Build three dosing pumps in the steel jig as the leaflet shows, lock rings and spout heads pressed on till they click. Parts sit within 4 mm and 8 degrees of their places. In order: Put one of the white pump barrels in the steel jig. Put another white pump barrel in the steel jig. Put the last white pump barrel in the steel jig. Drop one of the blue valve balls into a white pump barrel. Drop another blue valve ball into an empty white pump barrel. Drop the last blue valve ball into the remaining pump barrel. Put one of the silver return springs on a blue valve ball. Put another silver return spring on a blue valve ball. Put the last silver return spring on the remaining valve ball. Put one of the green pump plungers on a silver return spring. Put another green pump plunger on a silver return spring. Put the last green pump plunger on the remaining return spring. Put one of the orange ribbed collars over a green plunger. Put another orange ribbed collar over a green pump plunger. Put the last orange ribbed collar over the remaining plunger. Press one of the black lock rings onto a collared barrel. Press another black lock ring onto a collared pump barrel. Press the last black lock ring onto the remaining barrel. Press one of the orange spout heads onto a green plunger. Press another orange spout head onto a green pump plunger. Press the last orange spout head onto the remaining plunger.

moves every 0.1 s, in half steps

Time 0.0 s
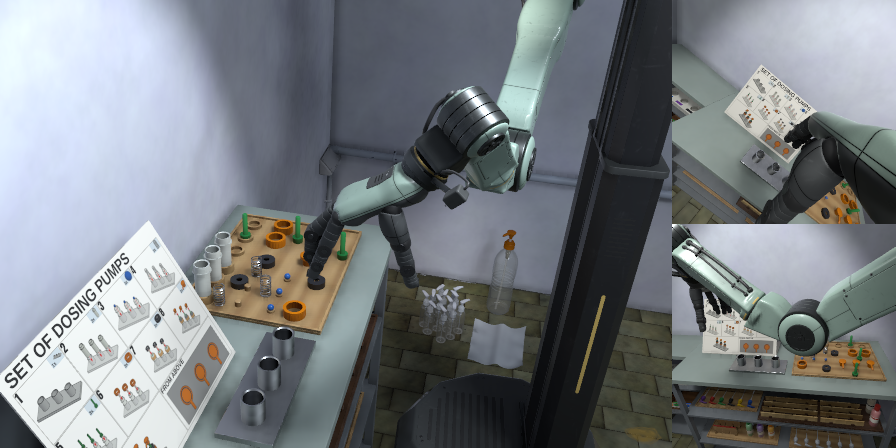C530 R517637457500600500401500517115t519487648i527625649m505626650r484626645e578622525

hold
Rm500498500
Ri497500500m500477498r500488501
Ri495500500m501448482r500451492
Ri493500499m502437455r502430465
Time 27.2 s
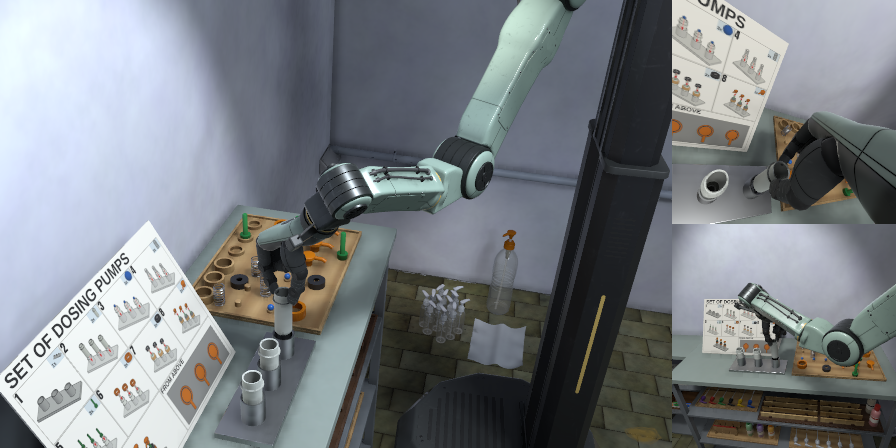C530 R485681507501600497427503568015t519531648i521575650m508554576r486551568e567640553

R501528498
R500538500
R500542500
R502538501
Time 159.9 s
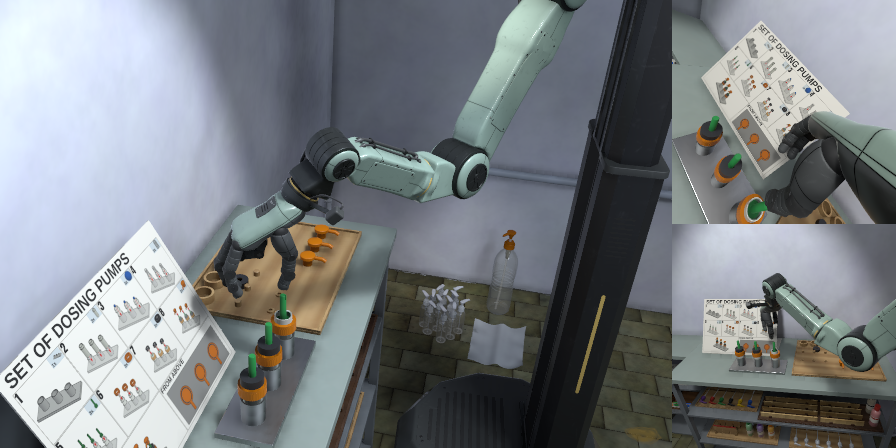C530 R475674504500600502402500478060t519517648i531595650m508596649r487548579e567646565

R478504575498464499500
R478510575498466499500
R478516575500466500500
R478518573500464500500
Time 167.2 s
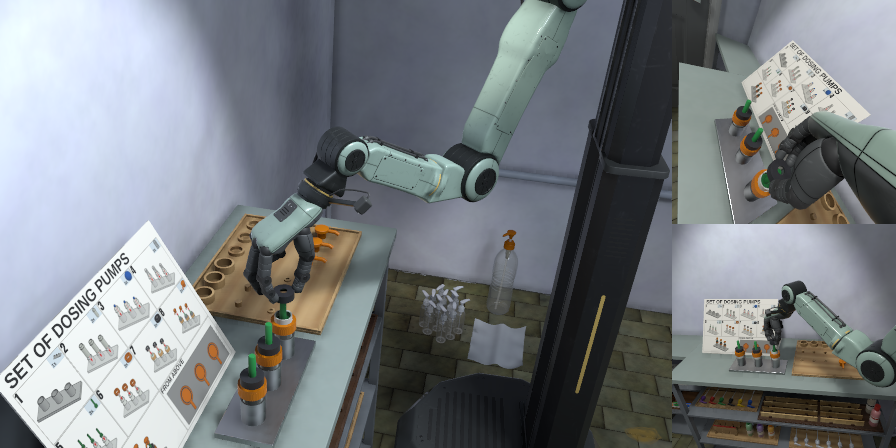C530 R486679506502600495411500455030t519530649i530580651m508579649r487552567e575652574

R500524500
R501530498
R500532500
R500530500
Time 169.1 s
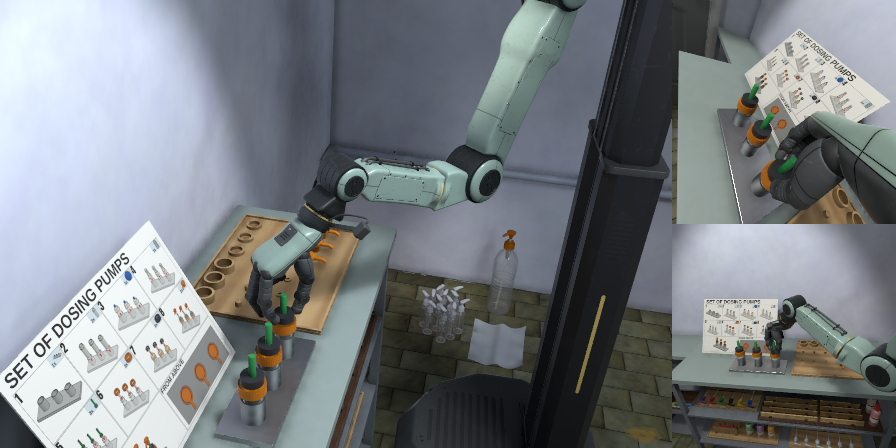C530 R486692506502600495411499455029t518531648i531578650m508579649r487552568e578654576

R500516500r500500499
R502522501
R502528501
R502532501
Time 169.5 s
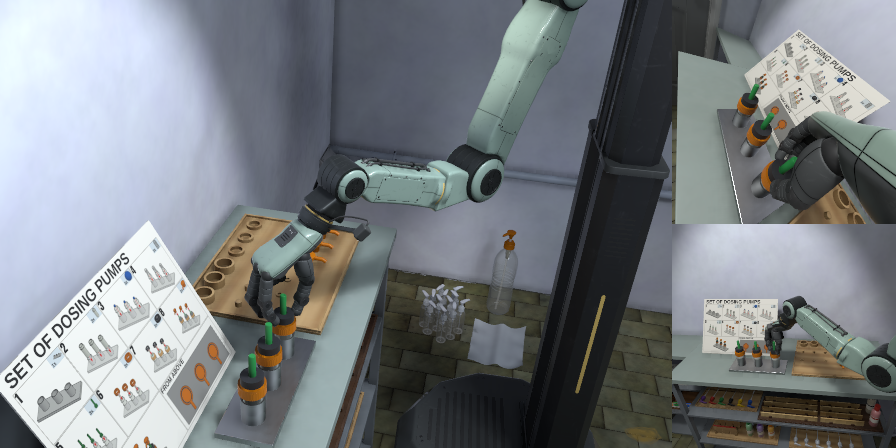C530 R486692506501600494411498455028t518531648i531578650m507578649r487552567e578654576

R502530501t505537487i498482494
hold
hold
R502522501t502519495i498491497m500492497
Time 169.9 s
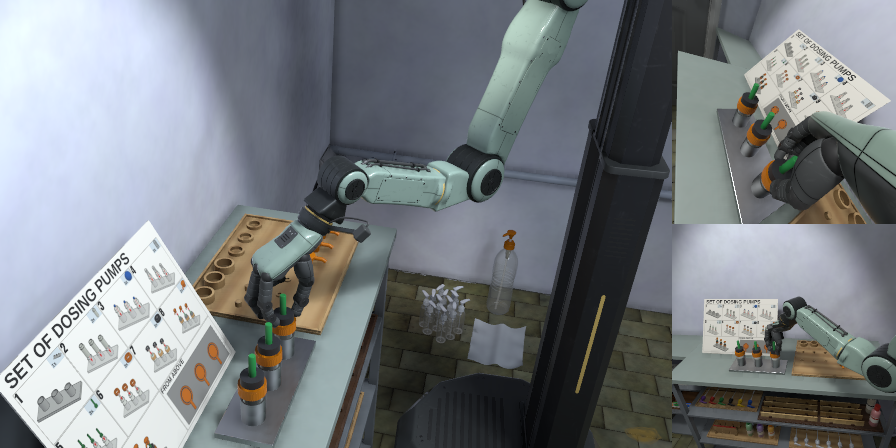C530 R486693506501600494411498455028t518531648i532577650m507578648r487552567e578654576

R502514501t500499500i499500500m500499500
R502506501i499501500m500501500
R502500501
R502498501t500501500i500501500m500501500
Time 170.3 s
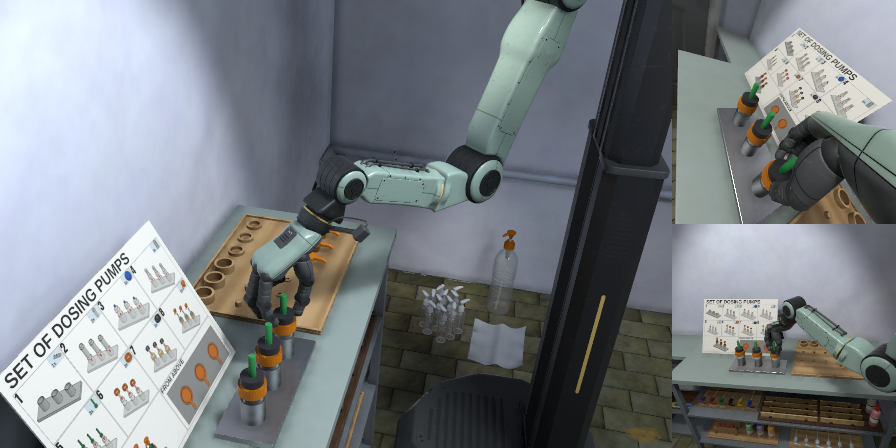C530 R486693506502600495411499455032t518528649i531579650m507579649r487552567e578654576

Rt500500499i500501500m500501500
Rt500496500i500505500m500505500r500500501
R500496500t501493500i499511500m500510501r500498505
R500478500t501491500i499513500m501513501r500499506
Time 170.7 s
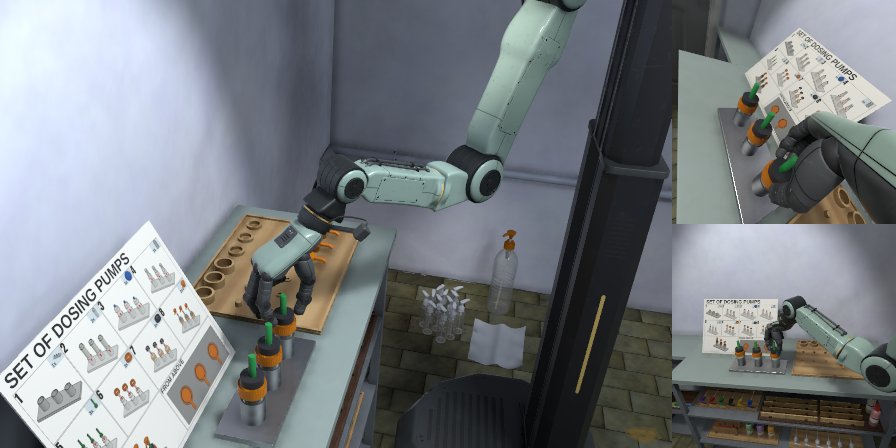C530 R486692506502600495411500455042t518524648i531585650m507585649r487551569e578654576

R500460503t501494500i500508500m501509501r500499506
R502454514i500503500m501503500r500499506
R505460531500498500500t501500500r500499505
R506476561503496500500r500499504
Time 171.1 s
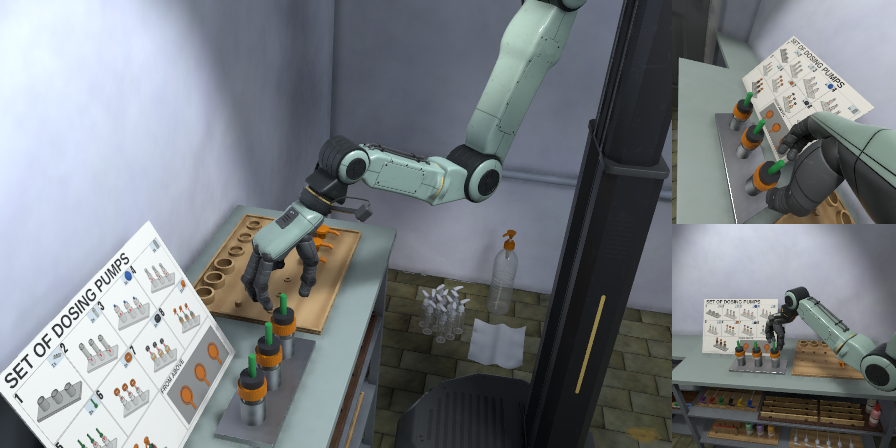C530 R487683509502600495411499454055t519519648i531593650m508593650r487549577e577654577

R509490587503496500500
R510500600502496501500r500499502
R512508604502494501500
R512516604503494500500
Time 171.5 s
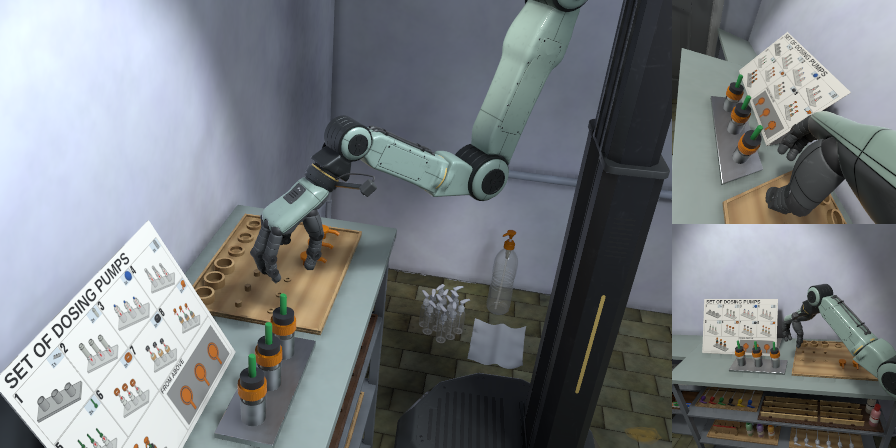C530 R489683530501600496413499451055t519519648i531593650m508593649r487548580e584658587

R510520603503496500500
R509524602503496500500
R510528603503496500500
R511530601503496500500
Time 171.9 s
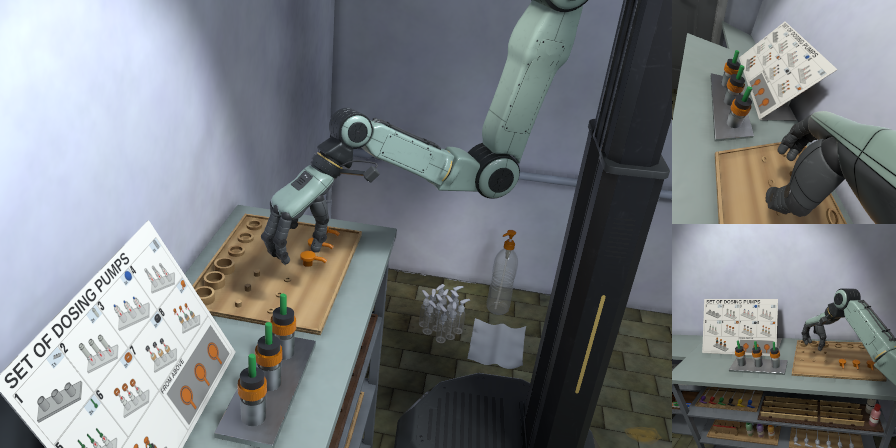C530 R491688553501600497415499448055t519519648i531593650m508593649r487548580e592660595

R511532599504494501500
R509538597504494501500
R508544592503496500500
R509546577503498500500
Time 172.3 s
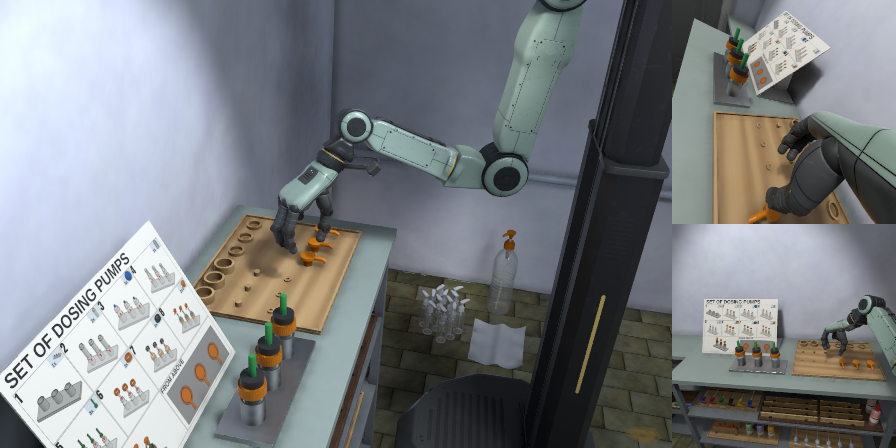C530 R493696575500600499417499444055t519519648i531593650m508593649r487548580e599661599

R505544558502498501500
R504538535502498501500
R503530517
R501516506503500500500
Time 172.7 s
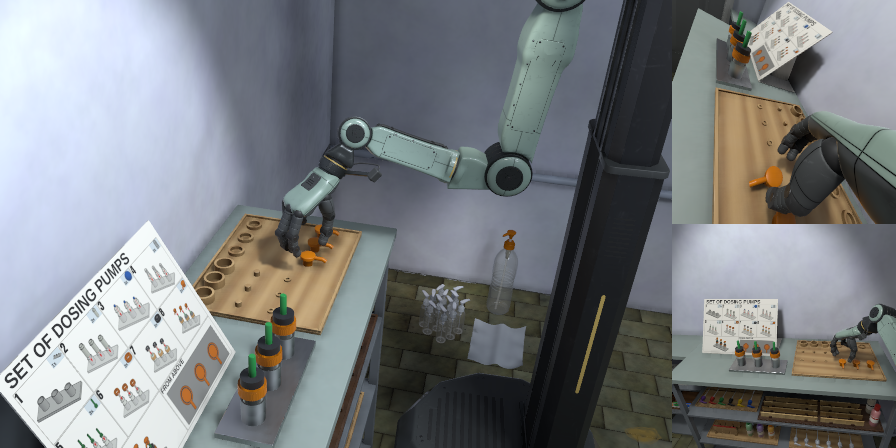C530 R494704583500600499418499443055t519519648i531593650m508593649r487548580e601662600

hold
hold
hold
R499510502t500503500i500496500m500497500
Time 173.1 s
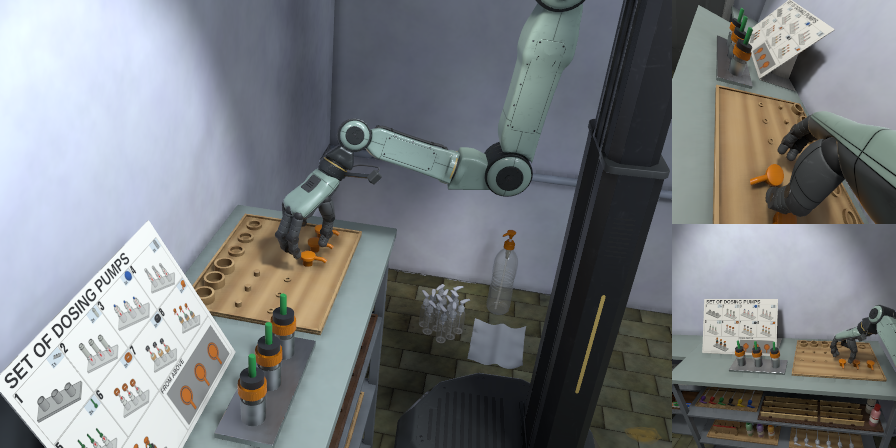C530 R495705584500600500418500443055t519519648i531593650m508593649r487548580e601662600

R499520502t500505500i500495500m500496500
R500522500i500495500m500496500
R500516500t500504500i500495500m500496500
R500510500t500503500i500495500m500496500
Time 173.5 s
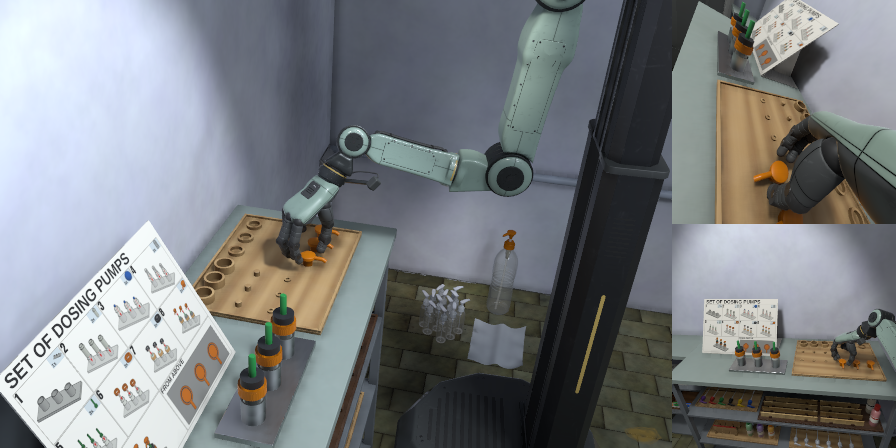C530 R495709584500600500418500443046t520524648i531588650m508589649r487548580e602662600

R500506500t500503500i500495500m500496500
Rt500503500i500495500m500496500
Rt500503500i500495500m500496500
Rt500504500i500495500m500496500
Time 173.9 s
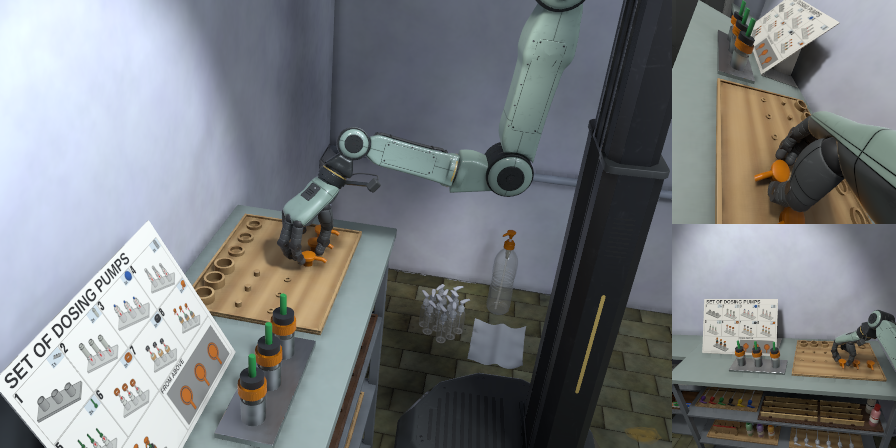C530 R494710584500600500418500443035t520528648i531580650m508583649r487548580e602662600

Rt500504500i500495500m500496500
Rt500504500i500495500m500496500
Rt500499500i500499500m500496500
Rm500496500
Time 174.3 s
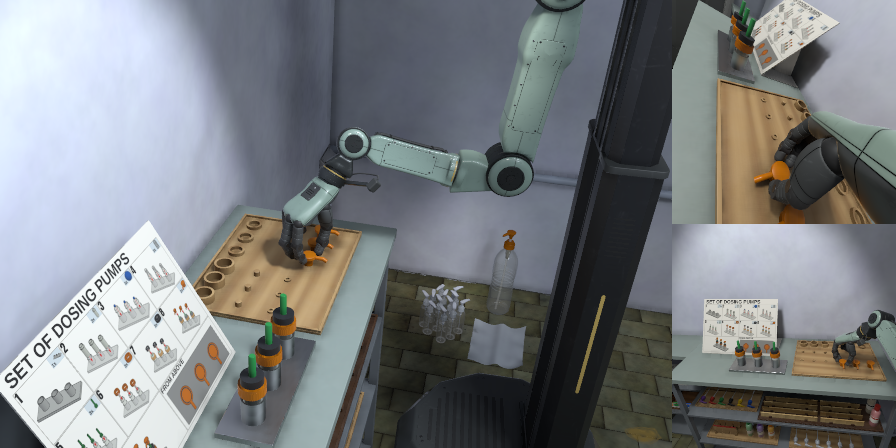C530 R494710584500600500418500443029t520529649i531577651m508578650r487548580e602662600

R500502500t500504499i500496499m500499500r500500499
Rt501511498i499494498m500498499r500500497
Rt501513497i499493498m500497498r500500496
Rt501512498r500500496
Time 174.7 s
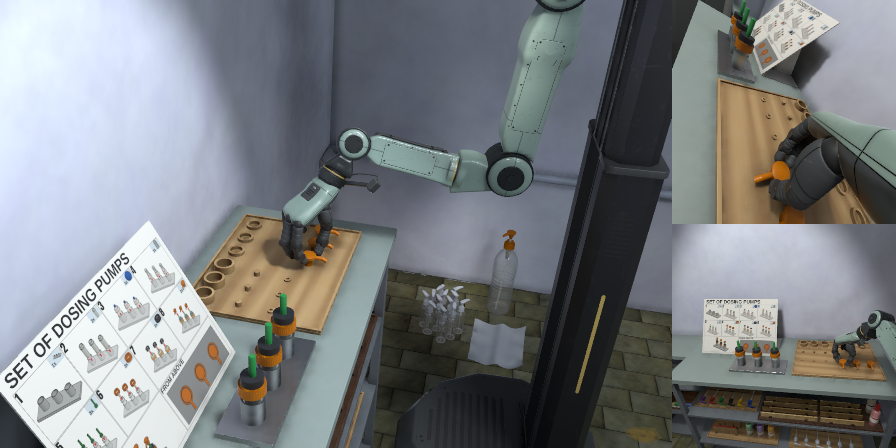C530 R494710584500600500418500443027t520530648i531576650m508578649r487548577e602662600

R500500500m499496499r500500496
Rr500500497
Rt501512498r500500497
Ri499493498m500496498r500501497
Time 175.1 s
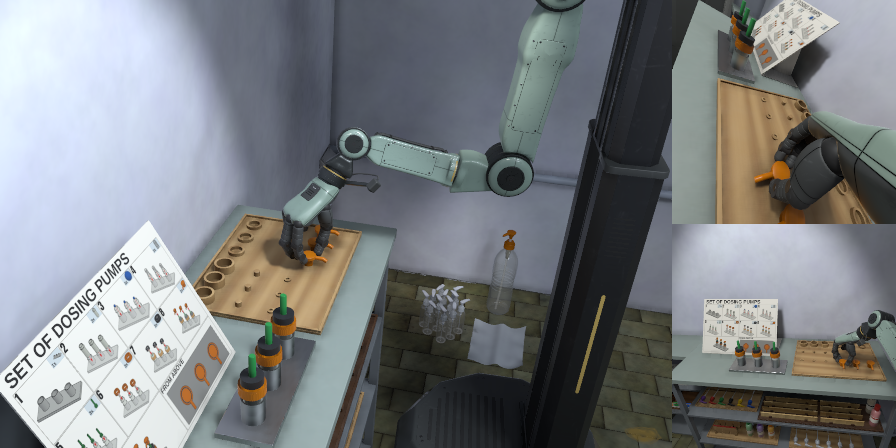C530 R495710584500600500418500443027t520531649i531576650m508578650r487548573e602662600

Rt501512497r500501497
Rt501513497m500495498r500501497
R498498499
R499482494i499492498r500501498
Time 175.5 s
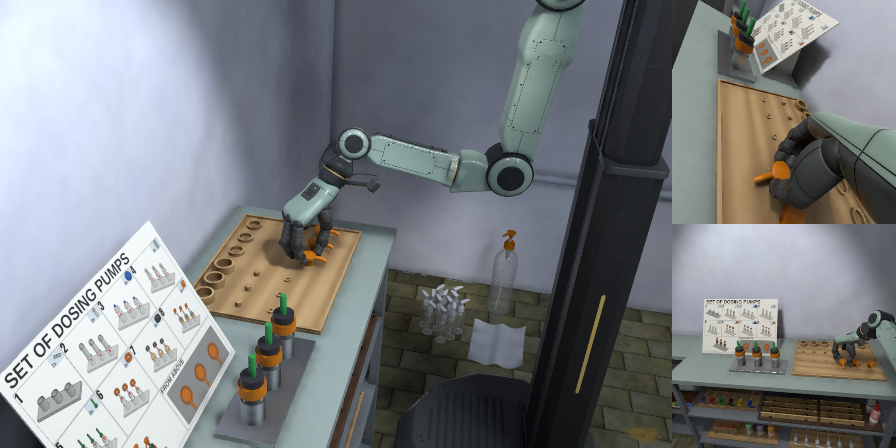C530 R494710584500600500418500443027t520531649i531576650m508578649r487550569e602662600

R497462483t501514497r500502499
R494448457r500502499
R491444430
R487444415t502515496i498492498m500494498
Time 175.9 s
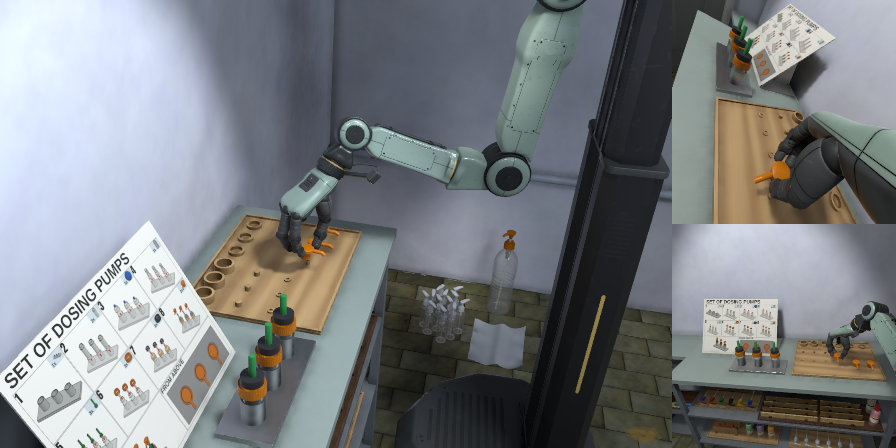C530 R493699575500600500418500443026t519531649i531575650m508578649r487552568e599661599

R486446406
R485452404
R485454401
R486456402
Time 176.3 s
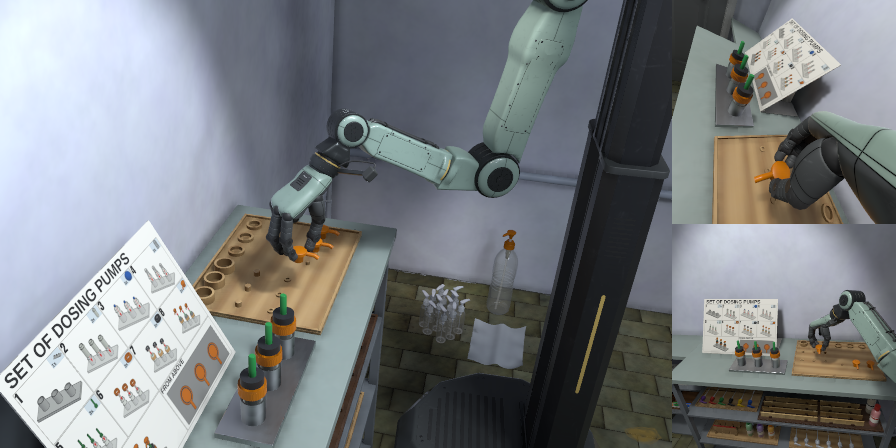C530 R490688553500600501418501443026t520532648i531576650m508578649r487552568e590660594

R485458401
R486460399
R485460396
R484462398
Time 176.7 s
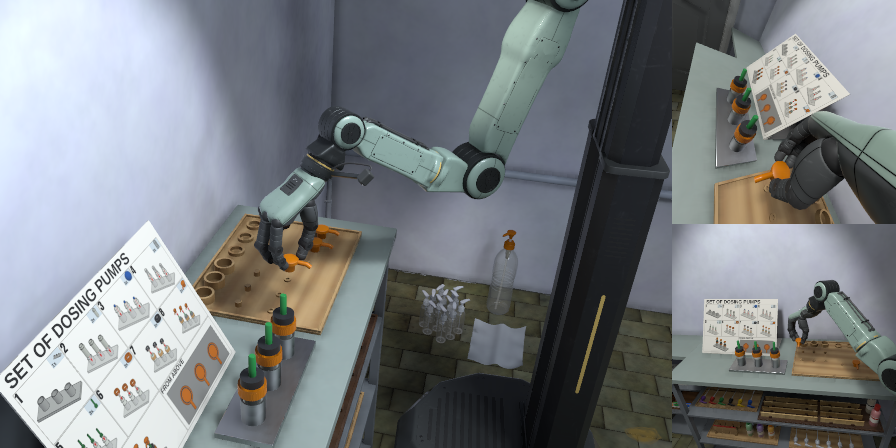C530 R486679531500600501418500443026t520532648i531576650m508578649r487552568e580656585

R486464399
R484466398
R485468396
R485472396
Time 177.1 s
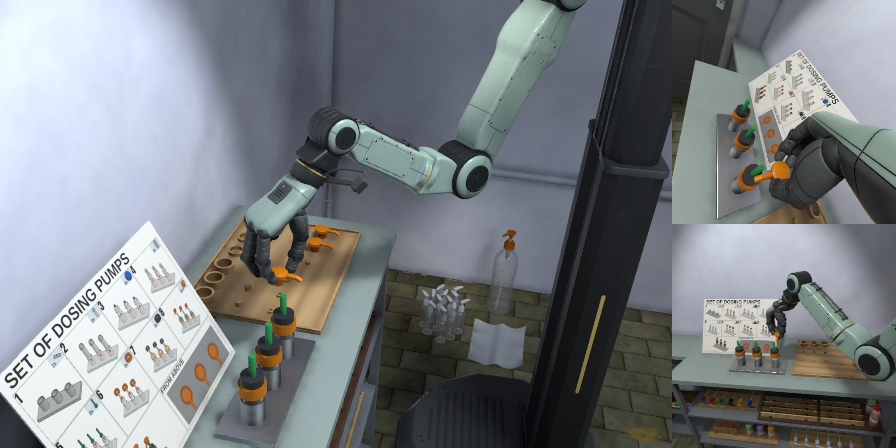C530 R483673511501600501418501443026t520532648i531576650m508578649r487552568e570650572

R484474395
R485476394499498502500
R485480394
R485488396
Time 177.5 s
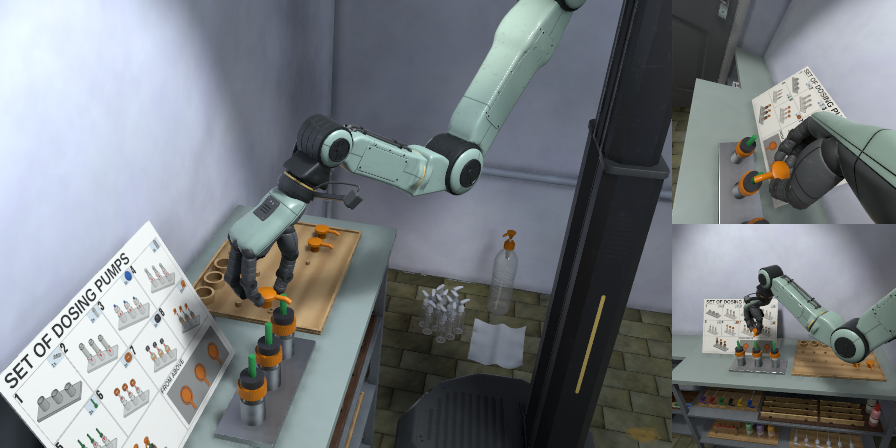C530 R480667485501600501418501443026t520532648i531576650m508578649r487552568e562640558

R485498401
R488512417
R490522439
R494528464
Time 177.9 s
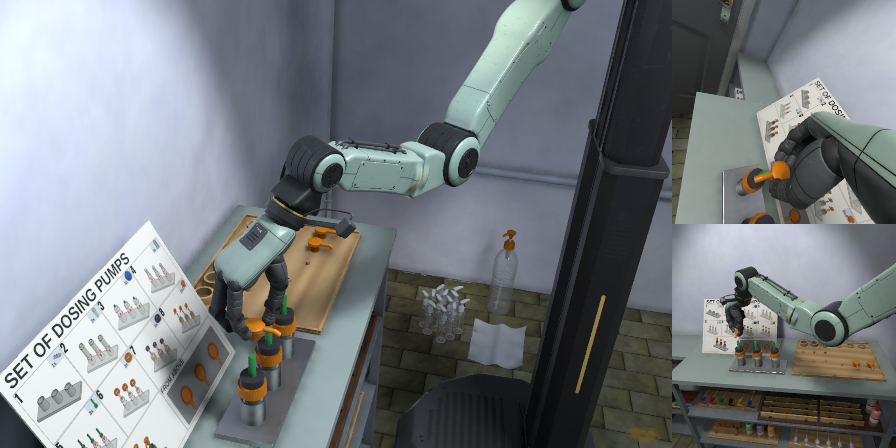C530 R477668467501600501418501443026t520532648i531576650m508578649r487552568e558630546

R496526485
R498518499
R499506502
hold
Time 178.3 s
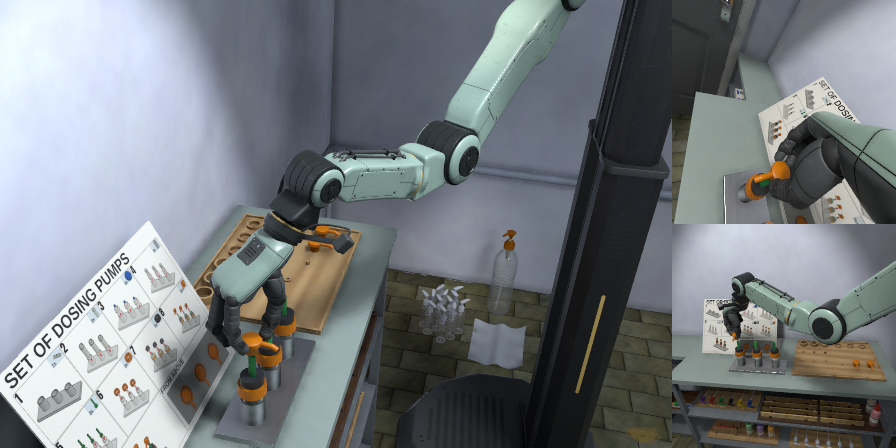C530 R476673464500600500418500443026t520532648i531576650m508578649r487552568e558629546

hold
hold
R500506503501500496500
R500512503500500493500
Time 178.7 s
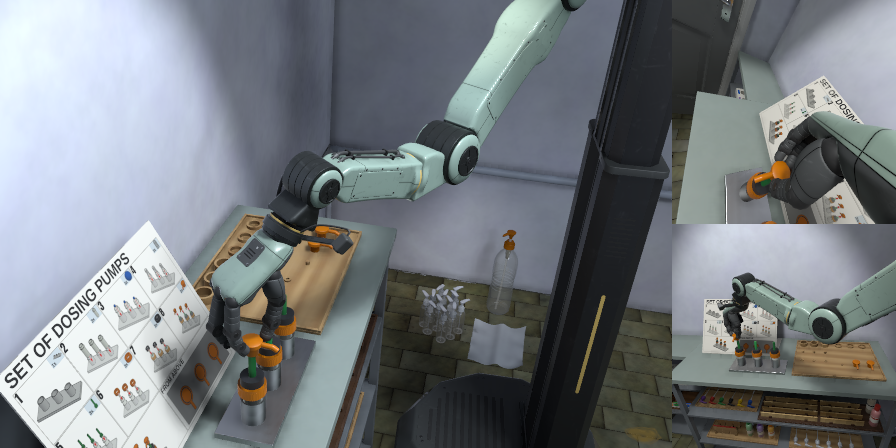C530 R476673464501600500418501443026t520532648i531576650m508578649r487552568e557629546

R499512502499500494500
R499510502
R499510502
R500510500
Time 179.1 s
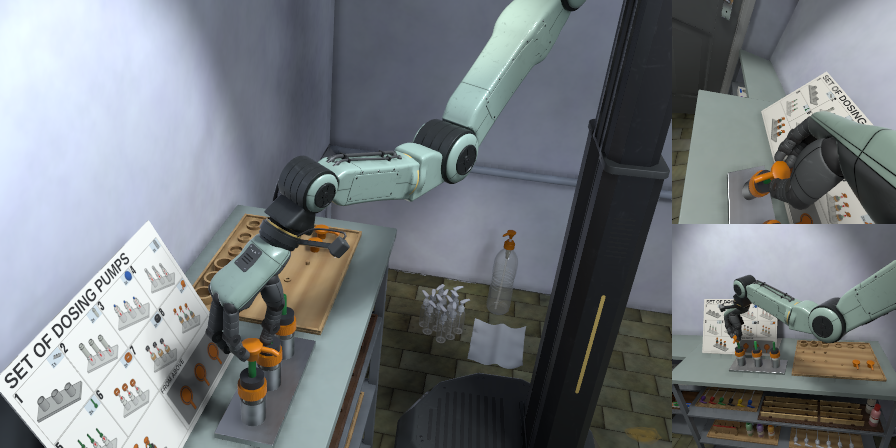C530 R476676464504600500418503443026t520531648i531576650m508578649r487552568e557629546

R500506500
hold
hold
R500508500t501524493i498486495m500490496
R502514501t503534488i497481493m499485494
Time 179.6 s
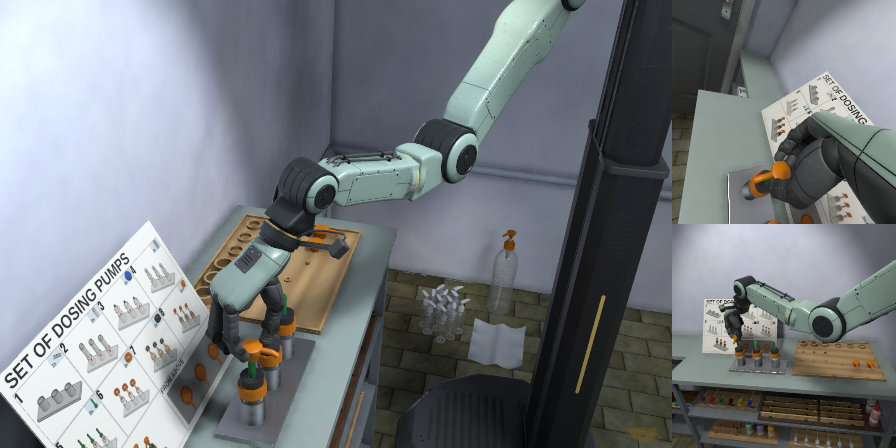C530 R476677464504600500418503443025t519532648i531575650m508577649r487552568e557629546

R502518501t503535487
R500522500t504536487i497481493m499484494
R500524500
R500528503
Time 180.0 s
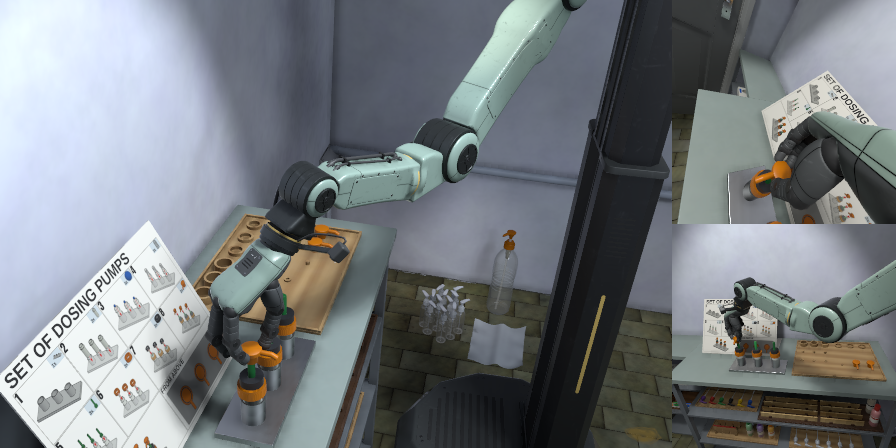C530 R476678464503600499418502443025t519532648i531575650m508577649r487552568e557629546

hold
R502524501
hold
hold
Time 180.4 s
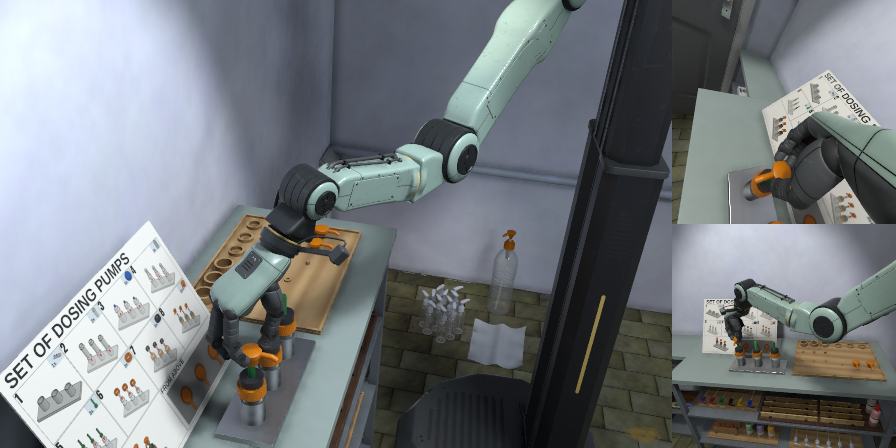C530 R476679464503600499418502443025t519532648i531575650m508577649r487552568e557629546

hold
hold
R500514503t503527492i498486496m500488496
R500510503t501509498i499495499m500496499
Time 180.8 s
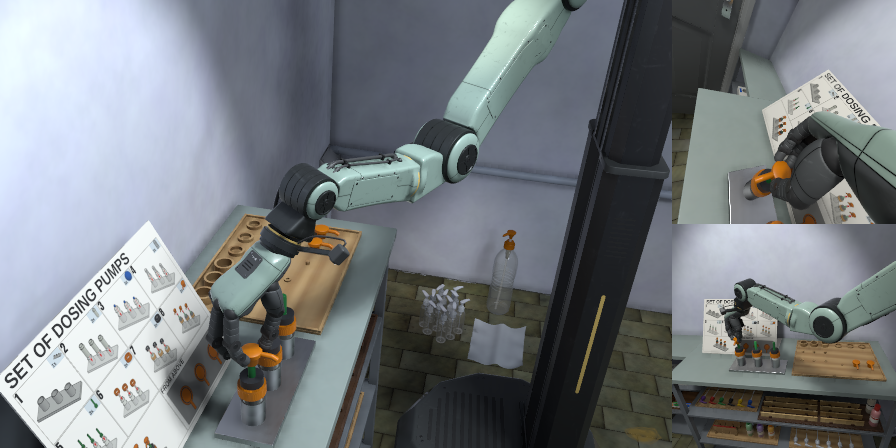C530 R476679464503600499418502443025t519532648i531575650m508577649r487552568e557629546

R502506501t500499500i500501500m499500500
R502502501m500501500
Ri500501500
Rt500500499i500501500m500501500
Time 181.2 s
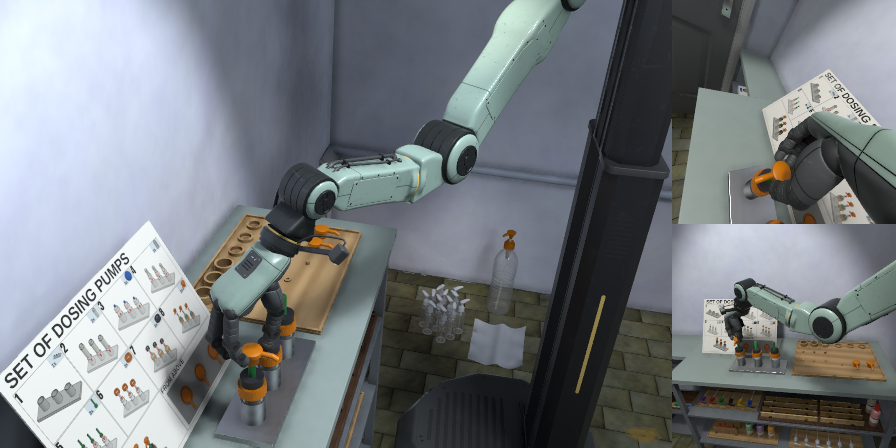C530 R476679464504600500418503443029t518530648i531577650m508579649r487552568e557629546

R502500501t500498500i500503500m500503500
R500496500t500495500i500509500m500508500r500499503
R499480504t501492500i500512499m501511500r500499506
R501464513t501491501i500512500m501512501r500499506
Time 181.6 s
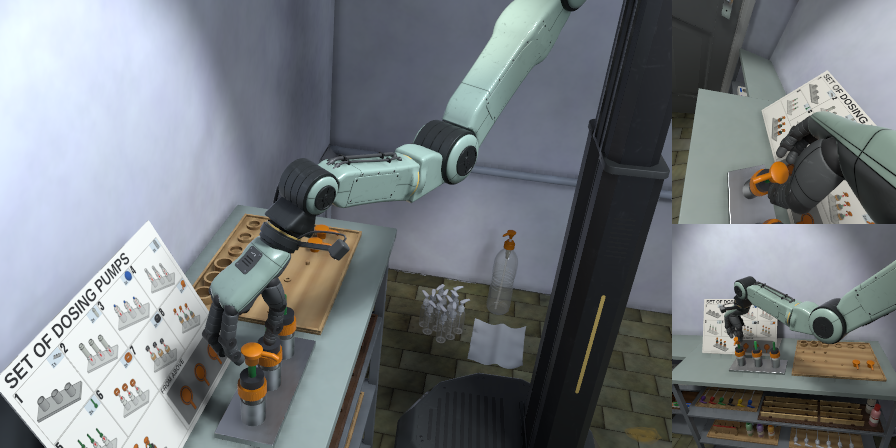C530 R476677464504600500418503443042t519525648i531585650m508586649r487551571e557629546

R506460536t501494500i500508500r500499506
R510468561m500503500r500498505
R515480586500498500500t500499500r500498505
R516492602503496500500
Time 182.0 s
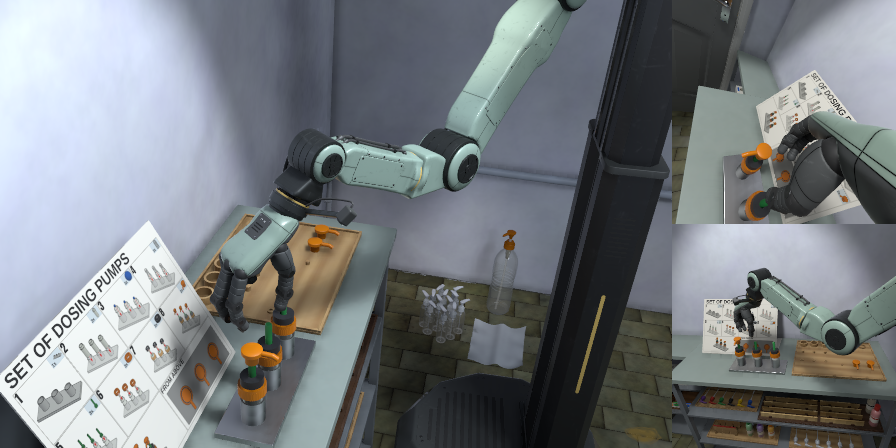C530 R479670480503600500419502442055t519519648i531593650m508593650r487548579e560637554

R517502610503496500500
R517508610
R517514610501498498500
R517516610501496498500
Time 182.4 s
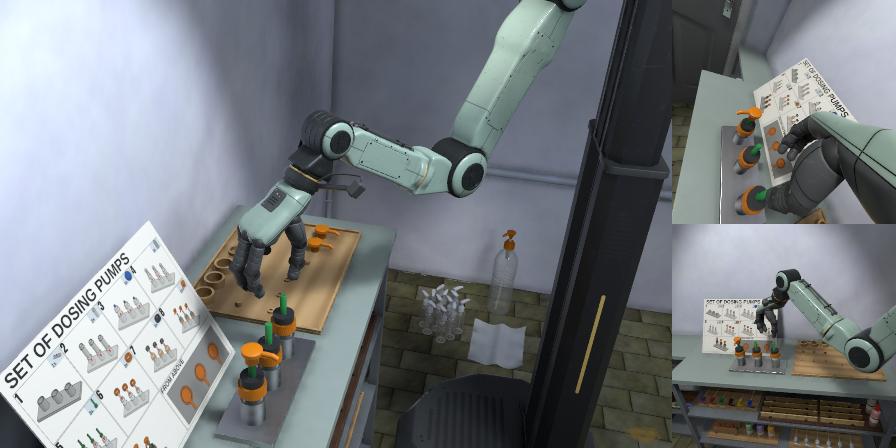C530 R483672504502600500420501440056t519519649i531593650m508593649r487548580e567647569

R517520610
R516522609501498498500
R516524609502498501500
R518526609502498501500
